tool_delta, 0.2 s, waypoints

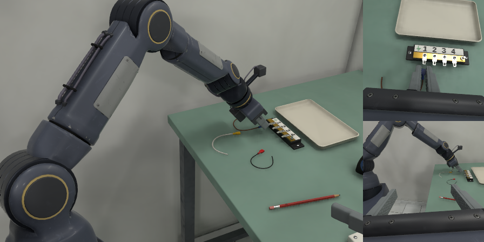R 260 397 401, -58 24 78, 81 5 59, 110. L 223 610 907, 57 78 24, 39 0 -92, 9. Camera 641, -1 55 83, 100 1 0

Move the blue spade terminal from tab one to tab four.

R500500500500500500500 L496532496500500501491
